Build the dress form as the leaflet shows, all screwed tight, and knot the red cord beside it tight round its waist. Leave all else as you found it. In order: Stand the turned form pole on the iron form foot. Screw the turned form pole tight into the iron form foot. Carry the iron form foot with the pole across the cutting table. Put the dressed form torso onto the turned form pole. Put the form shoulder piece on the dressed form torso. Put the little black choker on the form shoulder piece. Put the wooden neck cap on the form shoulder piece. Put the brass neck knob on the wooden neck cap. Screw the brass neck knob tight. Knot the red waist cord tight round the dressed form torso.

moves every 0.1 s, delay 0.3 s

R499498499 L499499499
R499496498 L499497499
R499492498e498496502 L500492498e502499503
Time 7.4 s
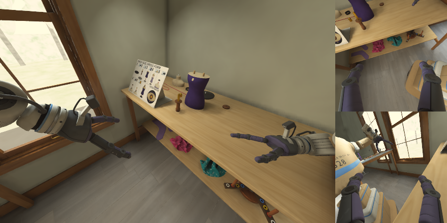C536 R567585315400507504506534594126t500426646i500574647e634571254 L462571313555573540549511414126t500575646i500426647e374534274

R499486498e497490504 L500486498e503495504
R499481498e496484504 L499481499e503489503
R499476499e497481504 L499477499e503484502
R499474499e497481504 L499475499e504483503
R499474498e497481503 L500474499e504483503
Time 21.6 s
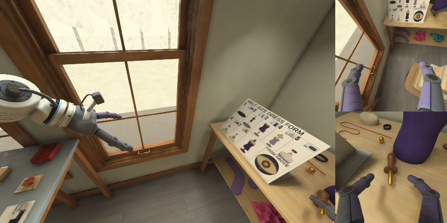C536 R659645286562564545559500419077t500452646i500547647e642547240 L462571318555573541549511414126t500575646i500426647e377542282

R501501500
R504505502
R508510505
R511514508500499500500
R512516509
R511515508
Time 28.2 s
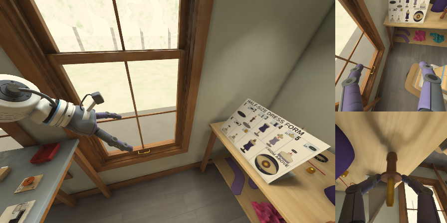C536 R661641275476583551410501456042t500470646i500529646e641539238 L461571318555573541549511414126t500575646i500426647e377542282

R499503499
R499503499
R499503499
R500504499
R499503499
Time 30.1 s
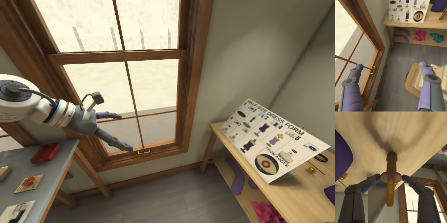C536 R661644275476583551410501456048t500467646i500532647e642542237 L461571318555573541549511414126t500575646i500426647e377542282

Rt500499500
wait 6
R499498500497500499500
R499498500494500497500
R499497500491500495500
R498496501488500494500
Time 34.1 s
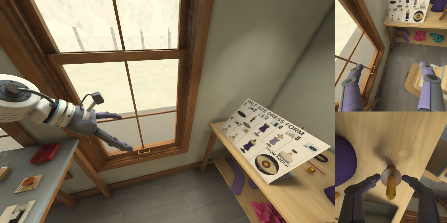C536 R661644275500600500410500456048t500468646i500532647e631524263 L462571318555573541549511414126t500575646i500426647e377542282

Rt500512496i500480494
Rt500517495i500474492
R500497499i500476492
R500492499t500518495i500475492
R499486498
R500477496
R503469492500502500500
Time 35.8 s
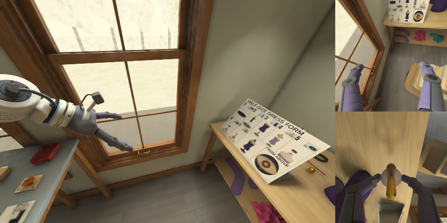C536 R675620246500600501403500477043t500470646i500530646e631510245 L461571318555573541549511414126t500575646i500426647e377542282

R503496489
hold
R499498499
hold
hold
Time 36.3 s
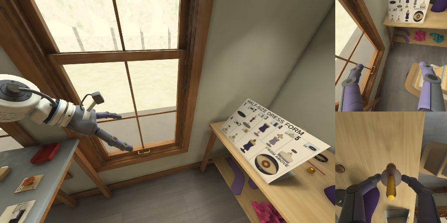C536 R681617230500600500401500485043t500470646i500530646e633512237 L461571319555573541549511414126t500575646i500426647e377542282

B502495501
B506485503
B511475505
B515466507
B519458509
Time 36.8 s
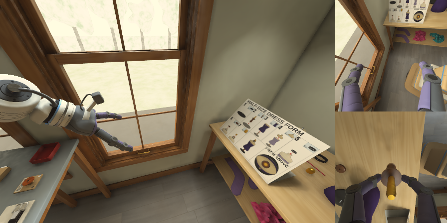C536 R682617230501600500401501485043t500470646i500530646e633512237 L462571319555573541549511414126t500575646i500426647e378542282

B522451511
B524445512
B525443512
B526441512
B526441512
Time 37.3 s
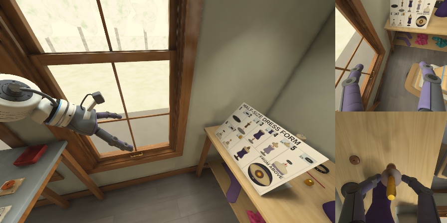C536 R681617230500600500401500485043t500470646i500530646e630512236 L462571319555573541549511414126t500575646i500426647e375542282

B525443512
B523448511
B521453510
B517460509
B513469507
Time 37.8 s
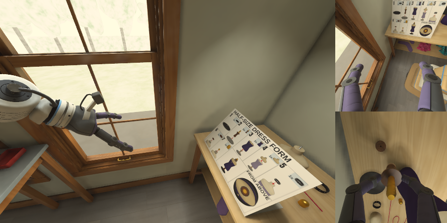C536 R681618230500600500401500485043t500470646i500530646e629512235 L461571318555573541549511414126t500575646i500426647e374542281

B510478505
B505488502
hold
hold
hold
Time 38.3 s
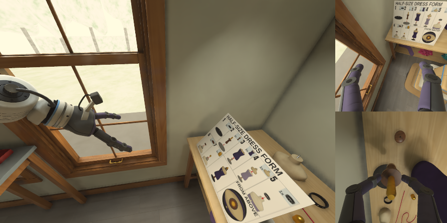C536 R680617230500600500401500485043t500470646i500530646e631511237 L461571318555573541549511414126t500575646i500426647e375543281

hold
hold
hold
hold
hold
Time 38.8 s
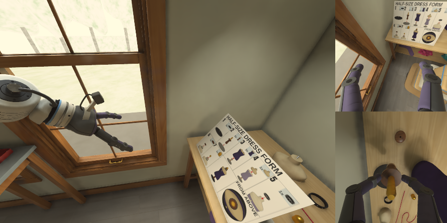C536 R681617230500600500401500485043t500470646i500530646e633512237 L461571319555573541549511414126t500575646i500426647e377542282

hold
hold
R499498500500496500500
R498498501500490500500
R498498503500482500500
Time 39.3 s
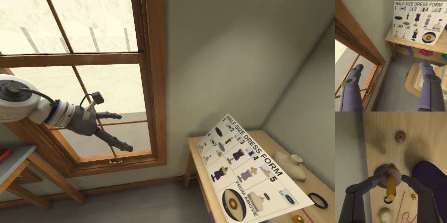C536 R681617230500600500401500485043t500470646i500530646e633512237 L461571319555573541549511414126t500575646i500426647e377542282

R498498505500476500500
R498498507501471500500
R497498508501468500500
R497499508500468500500
R497499509500468500500
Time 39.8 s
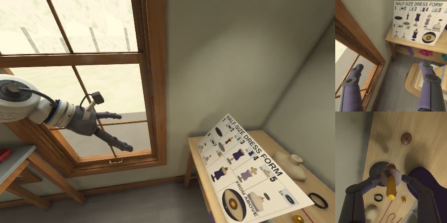C536 R681617232500600500411500455043t500470646i500530646e633512240 L461571319555573541549511414126t500575646i500426647e377542282

R498499509500467499500
R498499509501466499500
R497500509501467500500
R497500509500468500500
R498499509500467500500
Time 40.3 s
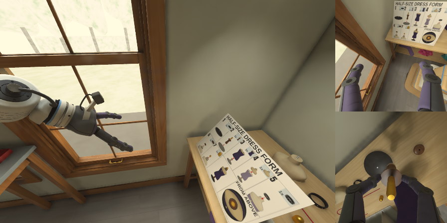C536 R680618238501600500454500411043t500470646i500530646e632513246 L461571318555573541549511414126t500575646i500426647e377542282

R498499509500467500500
R499499509500467500500
R499499509500467500500e500509513
R500500509501467500500
R500500509501468500500
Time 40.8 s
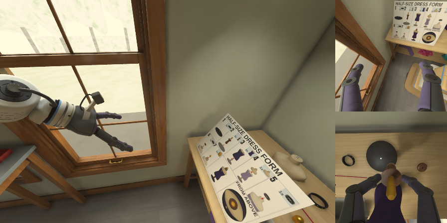C536 R679619243500600500515500401043t500470646i500530646e632515252 L461571318555573541549511414126t500575646i500426647e377542282

R501500509500467500500
R501500509500467500500
R501501509501467500500
R501501509501467500500
R502502509500467500500
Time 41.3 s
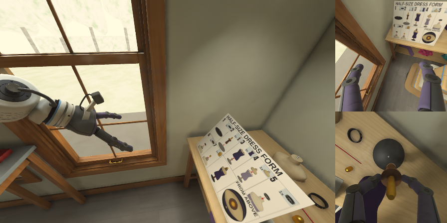C536 R680619249500600500571500429043t500470646i500530646e631519258 L461571318555573541549511414126t500575646i500426647e377542282

R502505509500468499500
R502508508500470499500e502508503
R501511506500474500500e503507499
R500514504500480500500e502509501
R500515502500485499500e503513502
